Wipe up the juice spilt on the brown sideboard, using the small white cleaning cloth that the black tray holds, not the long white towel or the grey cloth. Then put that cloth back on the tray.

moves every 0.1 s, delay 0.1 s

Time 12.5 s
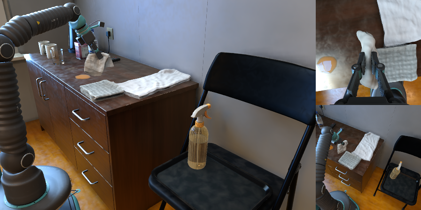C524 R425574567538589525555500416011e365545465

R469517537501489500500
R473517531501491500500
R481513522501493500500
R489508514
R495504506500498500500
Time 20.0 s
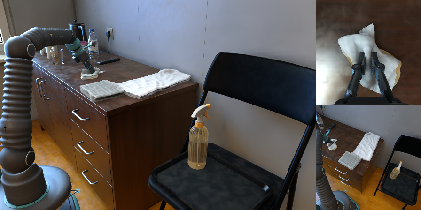C524 R402606611535588531568500426011e368552496

R463503510
R464503497
R467503484
R475503473
R484502466
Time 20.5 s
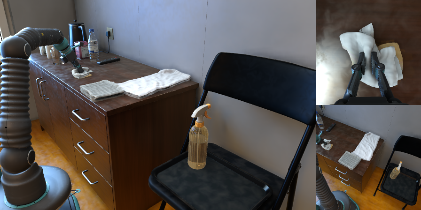C524 R385606611535588533568500427011e363552497

R496502463
R507503462
R517501465
R525498470
R531493476
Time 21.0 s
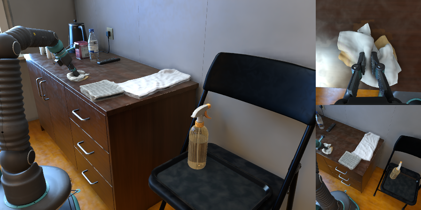C524 R386606593534588533568501427011e362547479

R533487481
R534481485
R535476487
R535471488
R534467488
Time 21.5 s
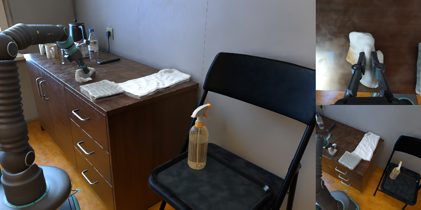C524 R404597584534589532568500427011e364546471

R531465488
R527465488
R520471490
R512481494
R506490497
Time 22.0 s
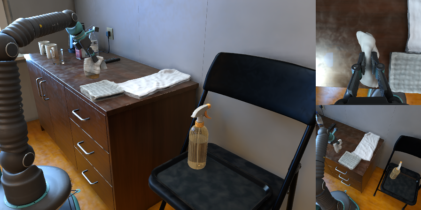C524 R417580578534588532568500427011e366545470

hold
hold
hold
hold
hold
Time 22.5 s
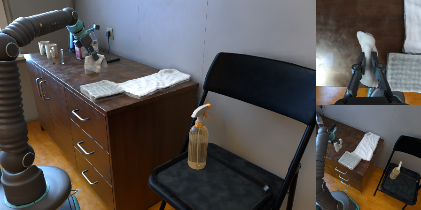C524 R418579578534588532568500426011e366545470

hold
hold
hold
hold
hold
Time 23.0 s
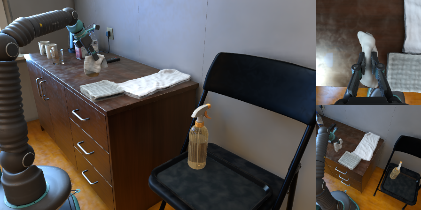C524 R418579578534588532568500426011e366545470

hold
hold
hold
hold
hold
